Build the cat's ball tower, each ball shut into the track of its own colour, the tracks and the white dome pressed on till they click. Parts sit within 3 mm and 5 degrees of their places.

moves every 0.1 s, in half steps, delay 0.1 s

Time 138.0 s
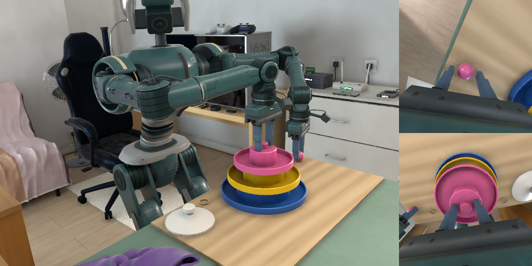C519 R541597483500600500430500429040e472550454 L581627539500600500450500414052e585551610

R495460498500502500506 L500508500498500501460
R473462484500504500500 L500502500498500501461
R449476467500504500500 L500500500
R429496452500506500500 L500498500
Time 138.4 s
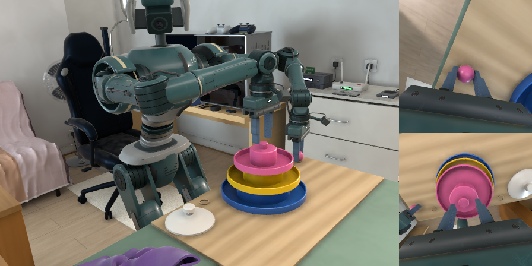C519 R539590482500600500429500430046e470547453 L581629539500600499449499414036e585552610

R421514447500510500500
R418528446500512500500 L500490500
R419534448500514500500 L499478498
R419538448501514502500 L490460491500502500500
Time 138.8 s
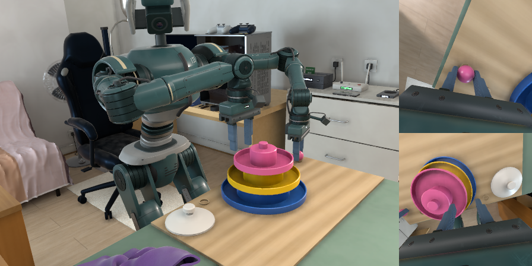C519 R524591472501600500425500434046e452550444 L581628539500600499449499414036e585551610

R421542447499514503500 L479446482502504499500
R423546448498512501500 L463438466502506499500
R424550450500512500500 L448436454500506500500e502464455
R426554451500512500500 L439436447500508500500
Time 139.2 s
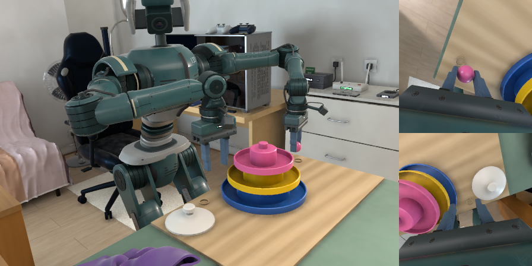C519 R506600461500600500419500442046e431554441 L578619536500600500448500415036e585547607

R434558455501510502500 L439442445500510500500
R449550467501506502500 L436448444500510500500
R464538476500504500500 L436450442500510500500
R483522487 L435452440500512500500
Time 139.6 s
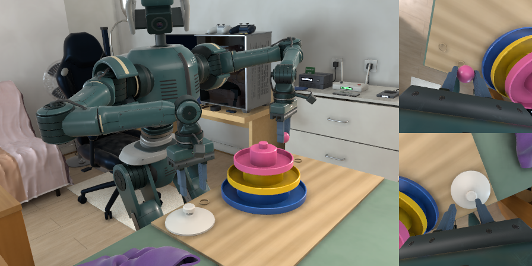C519 R491612450500600500414500449046e414559442 L564605525501600500442500418036e585540594

L433456440499512503500
R500500500 L431460439499510503500e475474426
L430464437500510500500e467470422
L427470436500510500500
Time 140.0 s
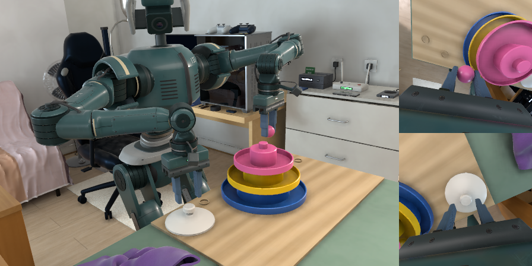C519 R487616448500600500414500449046e412559443 L548594510500600500435500424036e580535577

L431478439498508501500
L443492452
L460500463500502500500
L478502480500502500500
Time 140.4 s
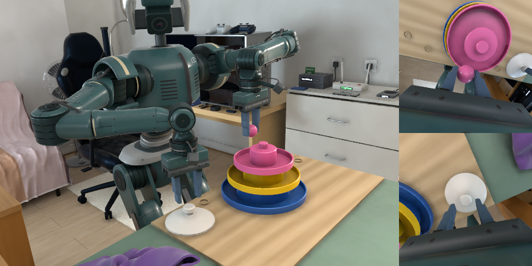C519 R487616448500600500414500449046e412559443 L533589497500600500431500428036e572531561

hold
hold
hold
R500524500e500502500 L502518499
